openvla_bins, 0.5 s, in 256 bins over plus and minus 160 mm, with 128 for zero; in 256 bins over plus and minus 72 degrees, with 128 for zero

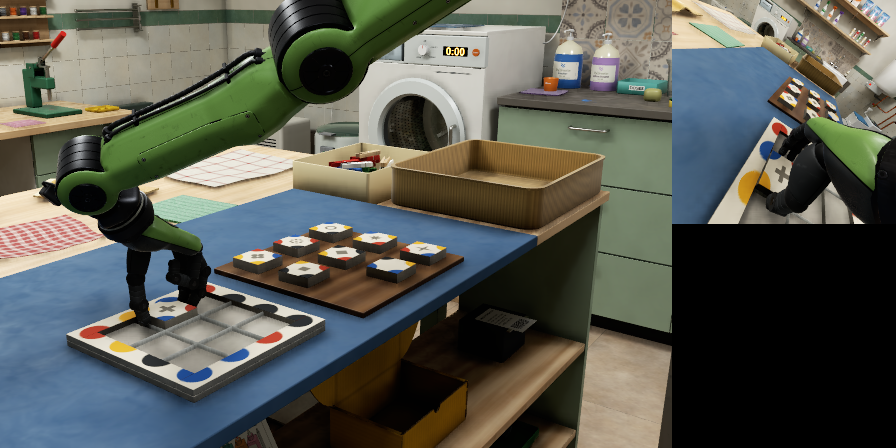R -216 104 969, -1 95 31, 62 -24 75, 55, tips 15 11 124, 24 81 125, 6 81 125, -10 43 55. Base. Camera 411, 0 -96 -29

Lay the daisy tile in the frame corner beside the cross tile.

128 128 128 128 128 128 177 128 126 128 128 132 128 128 131 128 128 126 136 128 128 128
